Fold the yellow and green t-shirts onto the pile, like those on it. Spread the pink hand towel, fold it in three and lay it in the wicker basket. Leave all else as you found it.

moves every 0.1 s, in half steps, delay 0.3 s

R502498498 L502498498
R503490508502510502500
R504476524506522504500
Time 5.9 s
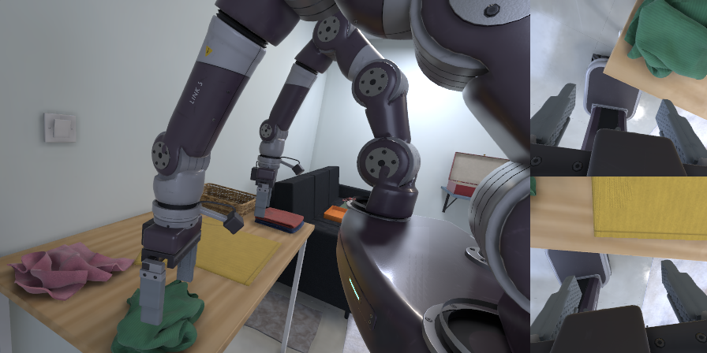C511 R510559433501600500513500599094e537442411 L475571342500600500513500599094e510456321

R507466539508532505500
R507464543508536507500
R507466543508536507500
R507466541508536507500
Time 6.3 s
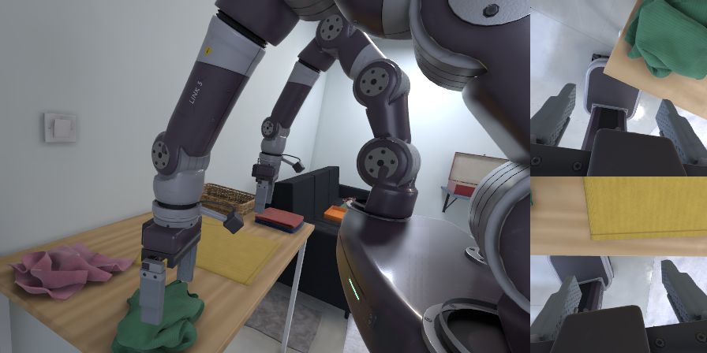C511 R511556438499600503527498596094e540440410 L475571342500600500513500599094e510456321

R507464541510536505500
R507464541510534505500
R507464541510534505500
R509464541508536507500
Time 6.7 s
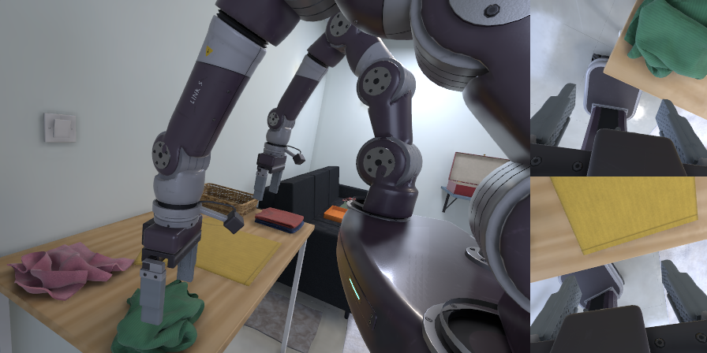C511 R512549447496599509551495586094e545437410 L475571342500600500513500599094e510456321

R509464543508536507500
R507464543510534507500
R507466541510534505500
R507464541508536505500
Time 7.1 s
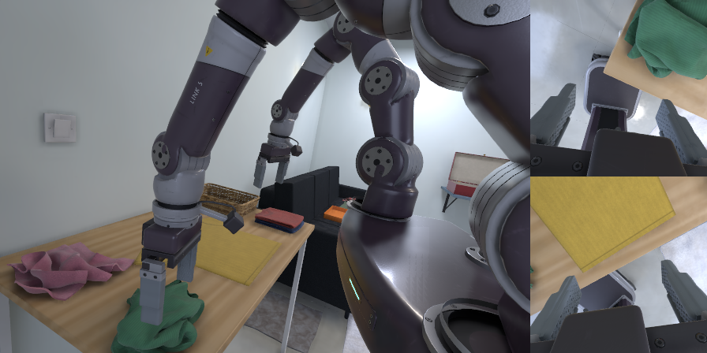C511 R513543455494599515569493572094e547436409 L475571342500600500513500599094e510456321

R509464541508536507500
R509464541510536507500
R509464541510534505500
R509464541508534505500
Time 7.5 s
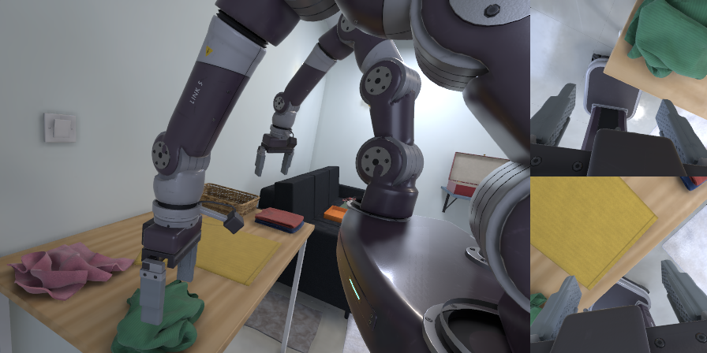C511 R514535465495597523587493549094e550435409 L475571342500600500513500599094e510456321

R509464541508536507500
R509466541510536507500
R511466541510534505500
R511464541508534505500
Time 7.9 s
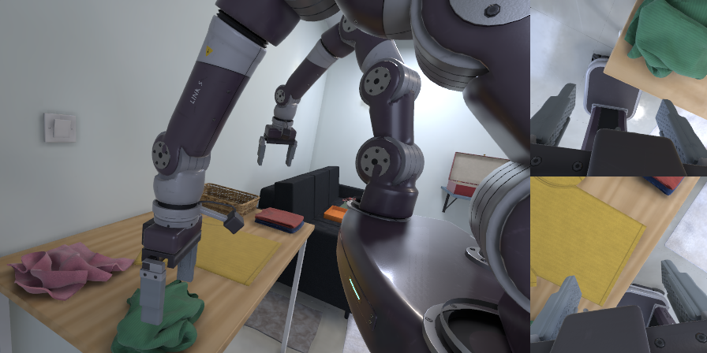C511 R516528474498596529597494524094e551434410 L475571342500600500513500599094e510456321

R509462541508536507500
R509464539510536507500
R508472529508526505500
R505486512504512502500
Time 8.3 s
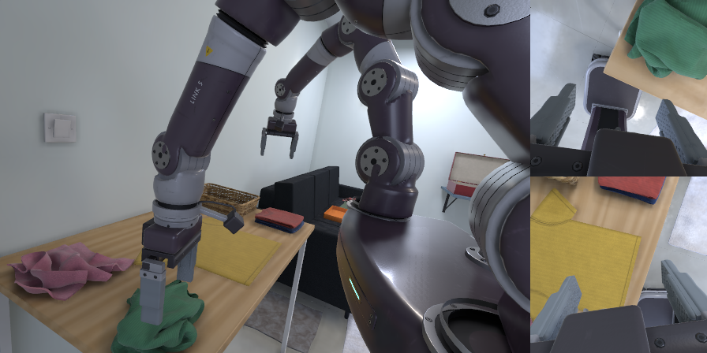C511 R518521483503594534600498498094e551435412 L475571342500600500513500599094e510456321

hold
hold
hold
hold
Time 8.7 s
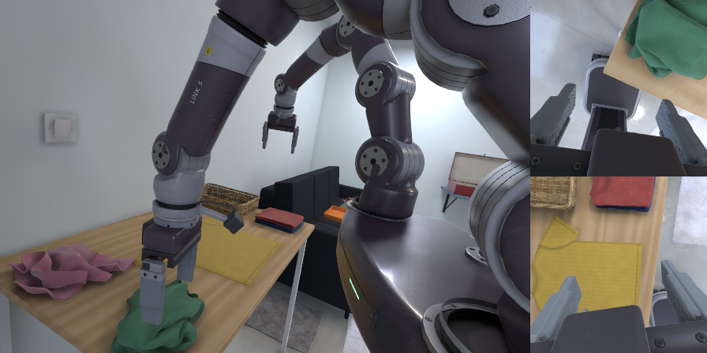C511 R519518487505593537599500486094e550435413 L475571342500600500513500599094e510456321

hold
R502496496
hold
R502496496
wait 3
B500495503
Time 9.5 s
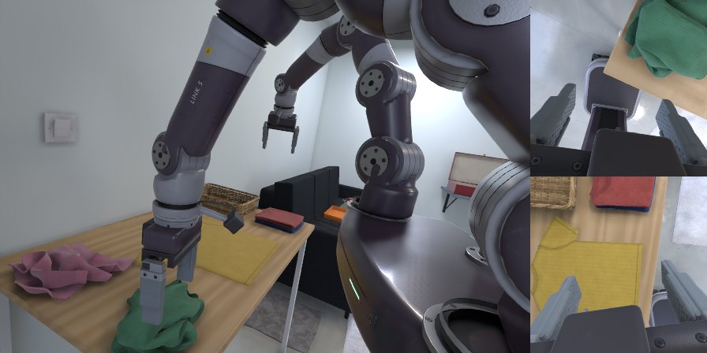C511 R519517487505593537599500487094e551435413 L475571342500600500513500599094e510456321

B499487507
B499477512
B499468517
B499460522
B499453526
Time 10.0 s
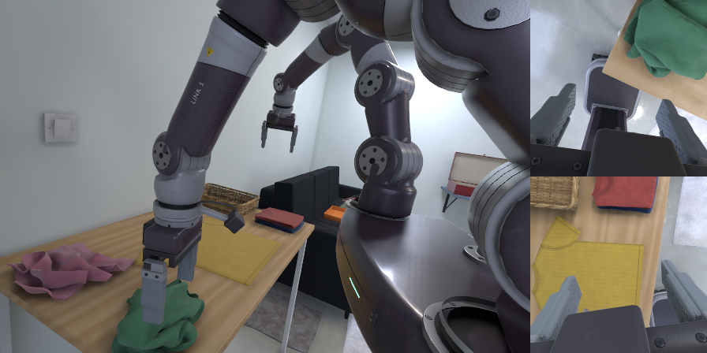C511 R517517490504593537599500488094e550435417 L476571344500600500511500599094e511456324

B499446529
B499441532
B499437534
R504498500 B499434536
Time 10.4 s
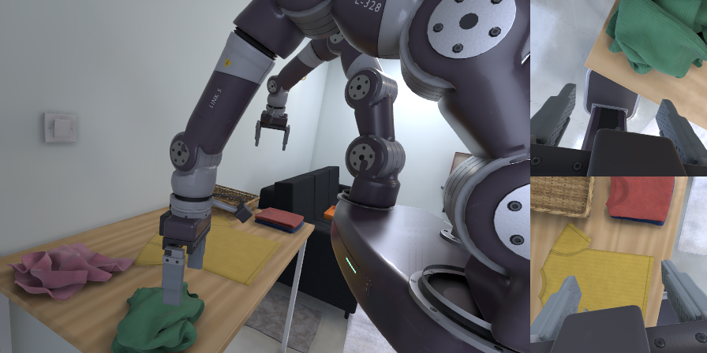C511 R508517504502593537600500496094e547435433 L478571356500600500504500600094e514456338

B499431537
B499431538
B500431537
B500433536
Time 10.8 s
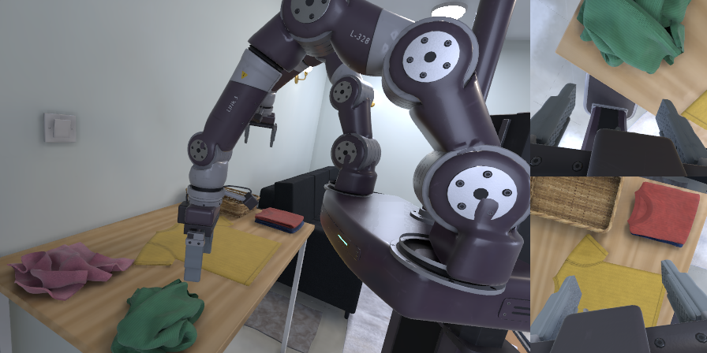C511 R495517523498593537600500506094e541435457 L480571373500600500494500600094e518456359

B499437535
B499442532
B499447529
B499453526
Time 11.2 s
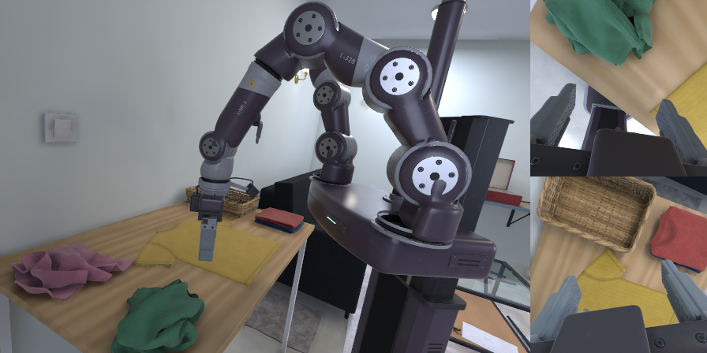C511 R479517542494593537599500516094e531435479 L480571390500600500483501599094e519456380

B499460522
B499468517
B499477512
B499487507
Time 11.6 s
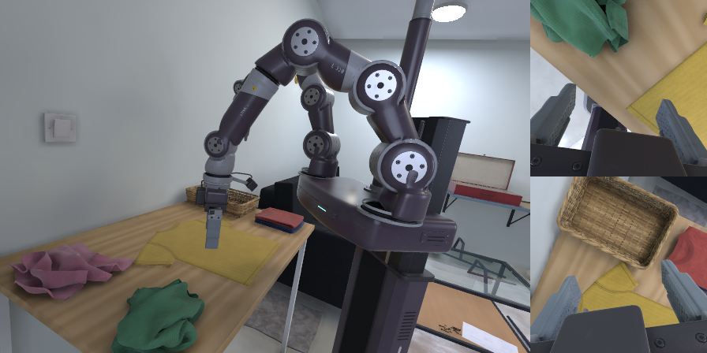C511 R467517552491593536597500523094e525435492 L479571401500600500477501597094e519456392

hold
hold
hold
hold
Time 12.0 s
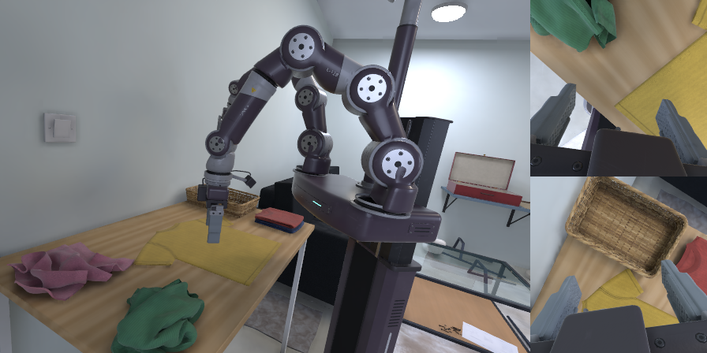C511 R462517557490593536596500526094e521435500 L479571406501600500474501596094e518456400

hold
hold
hold
hold
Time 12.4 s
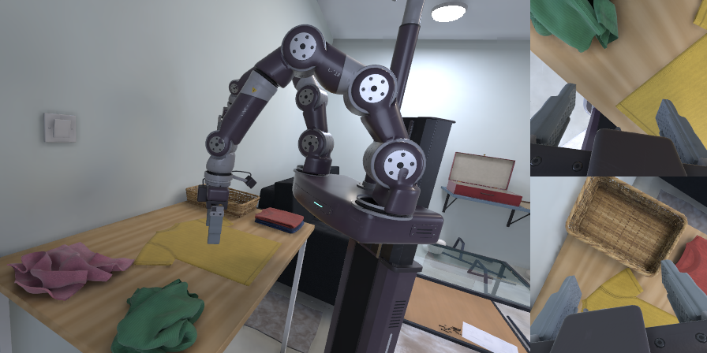C511 R462517556490593536596500526094e521435500 L479571406500600500474500596094e518456400

R501518458496488498460 L516510507500508500460
R500540420492476493460 L529520518500518500460
R499550402491470491460 L534524523500522500460
R497550400489470491486 L534524523500522500479
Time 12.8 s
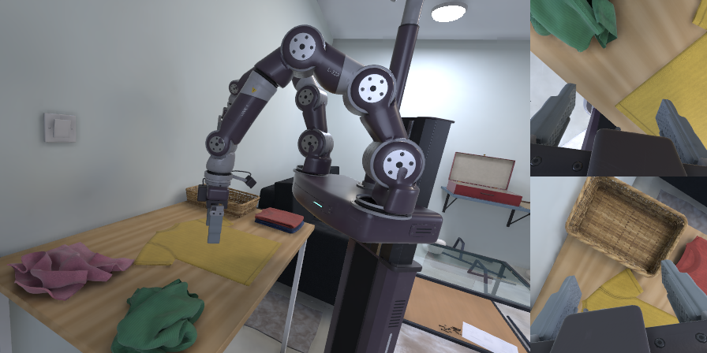C511 R462517556490593536596500527094e521435500 L479571406500600500474500597094e518456400

R497552398487470491500 L536524523502522500500
R499550400489472491500 L536524523502522500500
R499550400489472491500 L534524523500520502500
R499550398489470491500 L534526523500520500500
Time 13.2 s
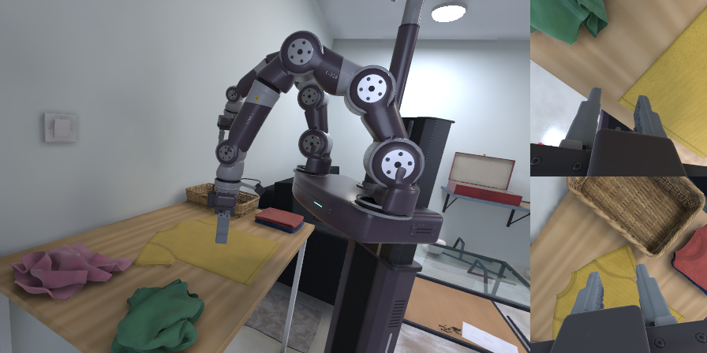C511 R461529534489596526587496549040e520435495 L486577412501600500491500600040e519458404

R499552398487470491500 L534526523502522500500
R501552398487470491500 L534524523502522500500
R499552400486470493500 L537524521500522500500
R499550400488470493500 L534524523500522500500
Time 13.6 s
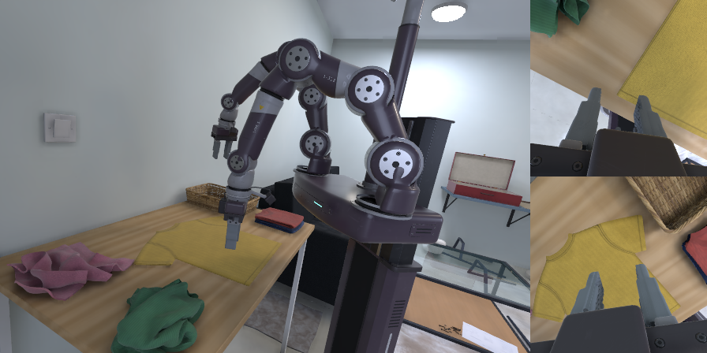C511 R460540513492598517575495566040e515437490 L493583417500600500507500600040e519461409

R501550400489470491500 L534524523502522500500
R501550398489470491500 L534524523502520500500
R499550398487470491500 L534524523500520500500
R501546406486472493500 L533524520500520500500
